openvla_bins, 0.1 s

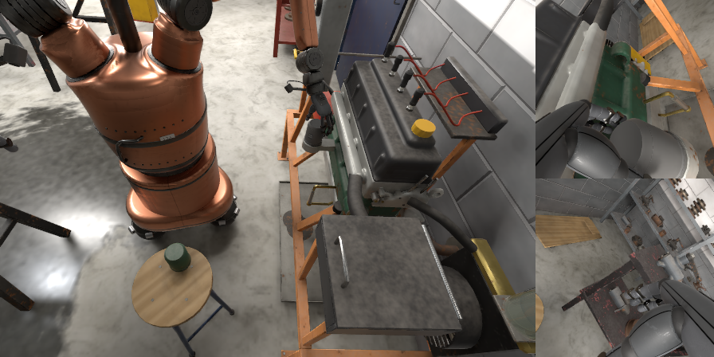R -401 -12 385, -5 61 79, 23 78 -58, 81, tips 13 -10 103, 18 89 104, 3 90 105, -11 90 102. L 174 -188 923, -5 60 80, -56 -68 48, 81, tips 13 10 103, 17 -85 106, 4 -89 105, -10 -89 103. Camera 1303, 5 -61 -79

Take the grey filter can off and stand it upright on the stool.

128 128 128 128 128 128 255 128 128 128 128 128 128 128 128 128 128 128 128 128 128 128 127 146 151 240 128 128 128 128 128 128 128 129 128 128 129 128
